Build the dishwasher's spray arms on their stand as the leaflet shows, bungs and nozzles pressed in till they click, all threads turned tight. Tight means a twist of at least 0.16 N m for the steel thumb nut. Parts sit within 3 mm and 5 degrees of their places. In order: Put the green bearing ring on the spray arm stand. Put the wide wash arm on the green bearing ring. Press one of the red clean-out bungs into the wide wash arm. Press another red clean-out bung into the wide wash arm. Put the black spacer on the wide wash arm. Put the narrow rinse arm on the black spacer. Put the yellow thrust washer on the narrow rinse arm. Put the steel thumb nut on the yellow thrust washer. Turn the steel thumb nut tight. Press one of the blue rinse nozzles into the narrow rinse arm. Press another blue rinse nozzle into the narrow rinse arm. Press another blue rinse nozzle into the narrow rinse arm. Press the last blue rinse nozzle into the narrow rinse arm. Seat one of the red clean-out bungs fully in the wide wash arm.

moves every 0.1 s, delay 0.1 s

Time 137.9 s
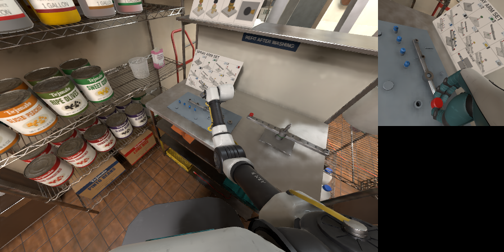C549 R541634399500600501499499600014t515530624i524560626m506559625r490541557l479541552e538607299

R543492474499519500500i498489496
R544496473500520500500r500501499
R543495473500519500500r500501499
R543495473499519499500
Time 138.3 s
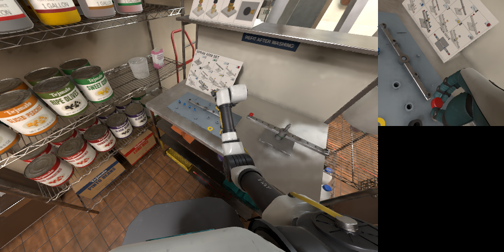C549 R561630388500600501528500596014t515531624i524560626m506559625r490542556l478542551e549615292

R543495473499519499500
R543496474500520500500
R544496474500520500500
R544495474499519500500
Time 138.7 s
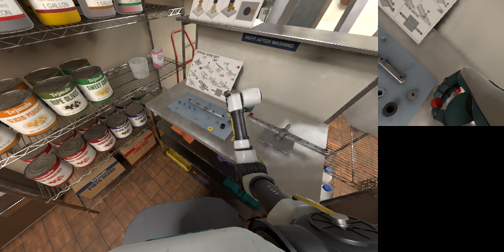C549 R577629379500600501551500586014t515531624i524560626m506559625r490543556l478542551e558617287

R544495473499519500500
R543495474500519500500
R543495474500519499500
R543495473500519499500
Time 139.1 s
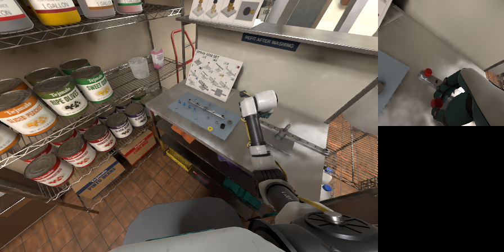C548 R596628368499600500572500569014t515531624i524560626m506559625r490543556l478542551e572618281

R543495473500519500500
R543495474500520500500
R544495474499520500500
R543495474499519500500
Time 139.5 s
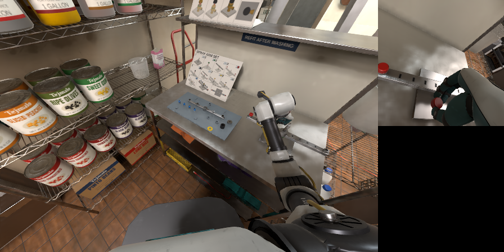C548 R614627358500600501589500546014t515531624i524560626m506559625r490543556l478542551e588614274

R543495473500519500500
R543495473500520499500
R543495473500520499500
R543495474500519500500
